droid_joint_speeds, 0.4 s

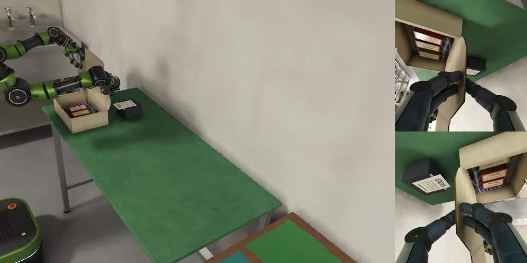R joints 13 20 84 37 -59 -167, 685 -199 233, 19 68 -71, -97 26 0, 0, tips 0 -8 144, 12 5 145, -12 8 146. L joints 13 21 82 38 -59 -167, 690 197 233, 17 -69 -71, 97 25 0, 0, tips 0 7 144, 12 -6 146, -12 -9 146. Torso joints 795. Base. Camera -20 -1814 1071, 54 66 -52, 80 -59 9

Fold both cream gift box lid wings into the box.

[-0.01, -0.03, 0.03, -0.02, 0.00, 0.03, 1.00, 0.000, 0.000, 0.000, 0.000, -0.003, 0.000, 0.000, 0.000, 0.000, 0.00, -0.02, 0.03, 0.00, -0.01, 0.01, 1.00, 0.000, 0.000, 0.000, 0.000, 0.000, 0.000, 0.000, 0.000, 0.000, 0.000, 0.000, 0.000, 0.000]
